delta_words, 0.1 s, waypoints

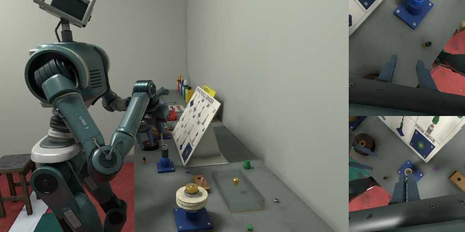R -61 349 1003, 21 88 43, 90 0 -44, 5. L -138 467 1142, 28 86 -42, -83 0 -56, 41. Base. Camera 1320, -1 28 96, 100 3 0

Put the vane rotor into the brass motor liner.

R right 9 down 6 away 16 close 5 L right 0 B499500500
